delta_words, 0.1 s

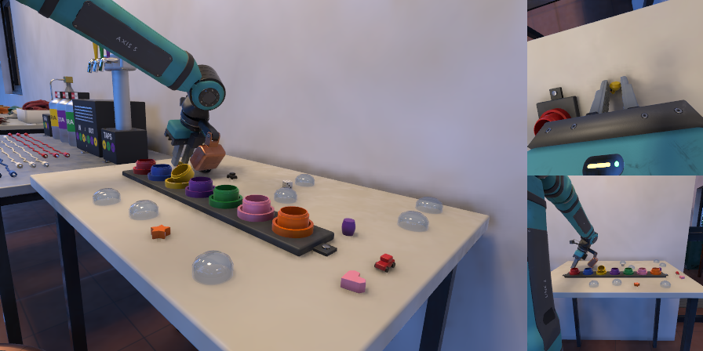R -221 171 858, -37 86 36, 70 0 71, 21. Camera 191, 1 23 97, 100 -4 0

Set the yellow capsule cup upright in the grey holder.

R up 3 tipaway 0 close 3
